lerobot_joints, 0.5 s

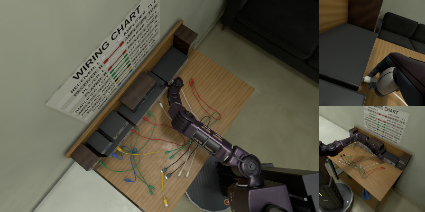R joints 92 42 142 68 -25 13 -44, 264 -697 40, 23 -33 -92, -80 -60 1, 0, tips 5 34 102, 13 53 107, 6 38 53, -8 36 48, -18 35 43. Torso joints 642. Base. Camera 410 -253 1240, -3 -24 -97, -99 14 0
{"j1.pos": 92.5, "j2.pos": 41.6, "j3.pos": 141.7, "j4.pos": 68.2, "j5.pos": -25.2, "j6.pos": 13.0, "j7.pos": -44.1, "grip.pos": 0, "thumb_x.pos": 4.5, "thumb_y.pos": 34.0, "thumb_z.pos": 101.7, "index_x.pos": 12.7, "index_y.pos": 52.8, "index_z.pos": 106.9, "middle_x.pos": 5.8, "middle_y.pos": 38.1, "middle_z.pos": 53.1, "ring_x.pos": -8.2, "ring_y.pos": 36.0, "ring_z.pos": 47.5, "little_x.pos": -18.1, "little_y.pos": 34.8, "little_z.pos": 43.2, "t1.pos": 642.1, "forward.pos": 0.0, "left.pos": 0.0, "turn_left.pos": 0.0}

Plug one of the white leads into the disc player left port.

{"j1.pos": 87.6, "j2.pos": 34.4, "j3.pos": 134.6, "j4.pos": 80.6, "j5.pos": -19.7, "j6.pos": -2.8, "j7.pos": -35.3, "grip.pos": 15, "thumb_x.pos": 10.4, "thumb_y.pos": 22.7, "thumb_z.pos": 103.5, "index_x.pos": 12.9, "index_y.pos": 57.2, "index_z.pos": 104.9, "middle_x.pos": 5.8, "middle_y.pos": 37.5, "middle_z.pos": 58.4, "ring_x.pos": -8.2, "ring_y.pos": 35.5, "ring_z.pos": 51.1, "little_x.pos": -17.6, "little_y.pos": 32.8, "little_z.pos": 47.3, "t1.pos": 642.1, "forward.pos": 0.3, "left.pos": 0.0, "turn_left.pos": 0.0}
